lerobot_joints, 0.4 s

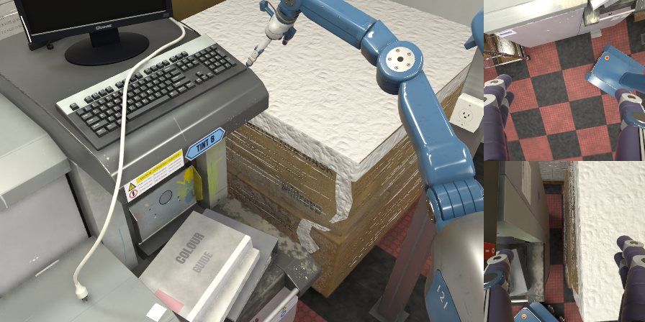R joints 164 60 39 -63 -74 89, 439 -822 1240, 27 -38 -89, -69 -72 9, 126, tips 0 -75 146, 12 74 147, -12 74 147. L joints 172 8 77 2 -84 26, 530 247 1358, 18 -17 -97, -87 -48 -7, 126, tips 0 75 145, 12 -74 147, -12 -74 147. Torso joints 764. Camera 540 389 1938, -1 -73 -69, -100 3 -1
{"right_j1.pos": 164.5, "right_j2.pos": 60.0, "right_j3.pos": 38.8, "right_j4.pos": -62.8, "right_j5.pos": -74.0, "right_j6.pos": 89.1, "right_grip.pos": 100, "right_thumb_x.pos": 0.0, "right_thumb_y.pos": -75.0, "right_thumb_z.pos": 145.5, "right_index_x.pos": 11.5, "right_index_y.pos": 73.7, "right_index_z.pos": 146.7, "right_middle_x.pos": -11.5, "right_middle_y.pos": 73.7, "right_middle_z.pos": 146.7, "left_j1.pos": 171.7, "left_j2.pos": 8.3, "left_j3.pos": 76.7, "left_j4.pos": 2.0, "left_j5.pos": -84.0, "left_j6.pos": 26.4, "left_grip.pos": 100, "left_thumb_x.pos": 0.0, "left_thumb_y.pos": 75.1, "left_thumb_z.pos": 145.5, "left_index_x.pos": 11.5, "left_index_y.pos": -74.1, "left_index_z.pos": 146.5, "left_middle_x.pos": -11.5, "left_middle_y.pos": -74.1, "left_middle_z.pos": 146.5, "t1.pos": 763.9}

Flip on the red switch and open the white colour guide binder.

{"right_j1.pos": 163.7, "right_j2.pos": 62.3, "right_j3.pos": 38.8, "right_j4.pos": -55.0, "right_j5.pos": -71.7, "right_j6.pos": 89.8, "right_grip.pos": 100, "right_thumb_x.pos": 0.0, "right_thumb_y.pos": -74.9, "right_thumb_z.pos": 145.6, "right_index_x.pos": 11.5, "right_index_y.pos": 73.6, "right_index_z.pos": 146.8, "right_middle_x.pos": -11.5, "right_middle_y.pos": 73.6, "right_middle_z.pos": 146.8, "left_j1.pos": 171.8, "left_j2.pos": 8.4, "left_j3.pos": 76.7, "left_j4.pos": 1.9, "left_j5.pos": -84.0, "left_j6.pos": 26.4, "left_grip.pos": 100, "left_thumb_x.pos": 0.0, "left_thumb_y.pos": 75.1, "left_thumb_z.pos": 145.5, "left_index_x.pos": 11.5, "left_index_y.pos": -74.1, "left_index_z.pos": 146.5, "left_middle_x.pos": -11.5, "left_middle_y.pos": -74.1, "left_middle_z.pos": 146.5, "t1.pos": 763.9}
